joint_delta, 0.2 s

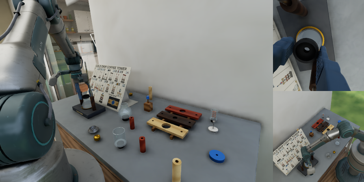R joints -44 45 82 0 53 -7, 492 438 105, 0 -1 -100, -77 63 0, 50. Torso joints 84. Base. Camera -23 -320 423, 79 51 -34, 52 -85 -7

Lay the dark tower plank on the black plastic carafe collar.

B500500500
